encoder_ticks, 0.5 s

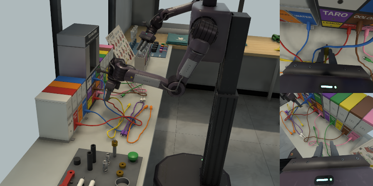R joints 49 100 -65 123 -35 15 68, 442 -302 1014, 43 51 -74, 76 -64 0, 24. L joints 17 -2 6 90 -70 -92 64, 543 179 871, 26 0 -96, 0 -100 0, 14. Torso joints 784. Base. Camera 184 1608 1620, 11 -89 -44, -99 -15 5
2602,3182,1312,3442,1651,2215,2823,24,2238,2030,2117,3067,1257,1003,2774,14,784,0,0,2048

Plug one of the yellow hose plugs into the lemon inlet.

2602,3182,1312,3442,1651,2214,2823,24,2241,2010,2138,3065,1245,978,2761,0,784,0,0,2048
